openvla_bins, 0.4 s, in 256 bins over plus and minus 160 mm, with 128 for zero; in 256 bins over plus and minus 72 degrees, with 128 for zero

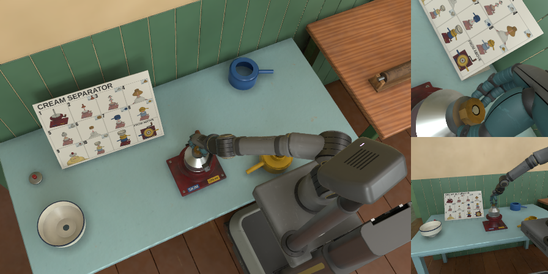R -25 46 1457, -4 43 90, -69 -66 28, 35, tips 12 15 104, 18 63 106, 3 63 106. Base. Camera 2266, 5 -42 -91

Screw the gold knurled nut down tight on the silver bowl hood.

128 127 128 131 107 83 113 128 128 128 128 128 128 128 128 128 128 128 128
